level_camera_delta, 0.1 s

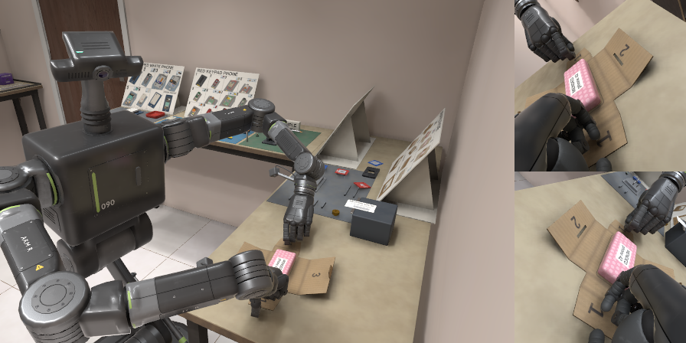R 13 628 622, 2 100 7, 34 -7 94, 11, tips 18 28 106, 17 66 108, 6 43 74, -10 40 66, -21 39 59. L 100 629 864, -3 100 -6, 34 7 94, 12, tips 17 -28 107, 18 -66 108, 6 -44 74, -10 -40 66, -21 -39 59. Base. Camera 633, 0 43 90, 100 0 0

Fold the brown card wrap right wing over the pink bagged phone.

R501509502500500500499t500500500i500499500m500500500r500500500l500500500 L499510499500500500500t500501500i500500500m500501500r500500500l500500500 B500500500
